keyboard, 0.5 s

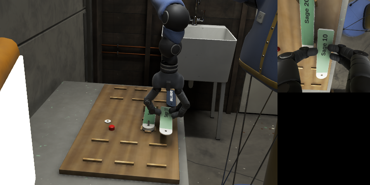R 120 528 1071, 2 100 6, 100 -1 -6, 30, tips 0 -28 159, 15 19 158, -15 29 161. Base. Camera 606, 1 38 92, 100 -4 0

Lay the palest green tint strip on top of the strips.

> d4 f7 w77 e1 l1 x15
